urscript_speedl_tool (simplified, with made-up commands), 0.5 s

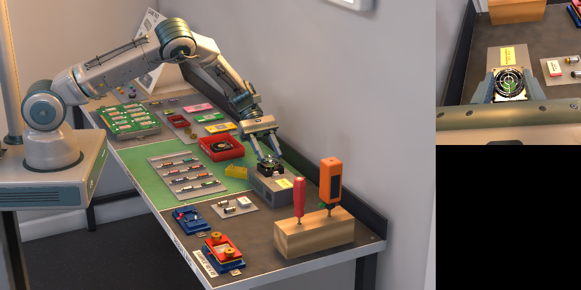R 122 835 1785, 33 57 -75, -92 1 -39, 45. Base. Camera 943, -1 41 91, 100 3 0

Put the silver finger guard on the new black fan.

speedl(in_tool([-0.019, 0.000, 0.014, -0.01, 0.01, -0.01]), a=5)
rq_move(164)
set_base([0.000, 0.000, 0.000])
